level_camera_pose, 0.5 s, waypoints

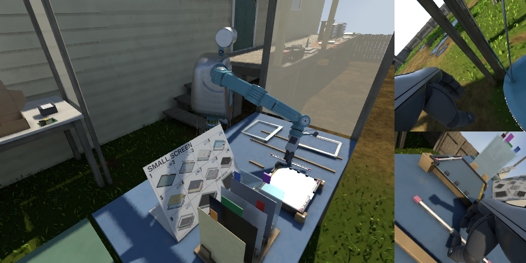R 472 693 847, -1 100 0, -67 0 -74, 11, tips 17 29 107, 17 66 108, 6 43 74. L 227 986 1723, 0 100 0, -94 0 35, 40, tips 15 -19 125, 21 -75 125, 4 -75 126. Base. Camera 1552, -2 50 87, 100 4 0
R618673462499600500433500426011t500500500i500500500m500500500 L557746681500600500406500535040t500500500i500500500m500500500 B500500500

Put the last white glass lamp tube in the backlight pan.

R618677462500600500433500426007t500504500i500495499 L557746681500600500406500535041t500500499m500500499
